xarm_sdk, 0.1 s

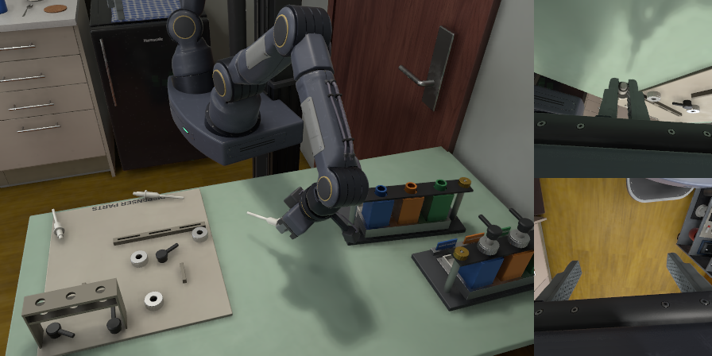R 251 -279 305, 0 0 -100, 0 100 0, 110. L 142 595 93, 16 -56 -81, 92 39 -9, 11. Base. Camera 510 1196 775, -37 -69 -62, -88 47 1
right.set_servo_cartesian([250.6, -278.9, 305.1, -180.0, 0.0, 180.0])
right.set_gripper_position(850)
left.set_servo_cartesian([142.5, 595.1, 92.7, -174.0, 35.2, 116.2])
left.set_gripper_position(83)
base.move(0.0, 0.0, 0.0)

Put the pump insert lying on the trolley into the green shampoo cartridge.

right.set_servo_cartesian([250.6, -278.8, 305.1, -180.0, 0.0, 180.0])
left.set_servo_cartesian([112.1, 601.6, 130.0, -170.3, 26.5, 120.2])
left.set_gripper_position(65)
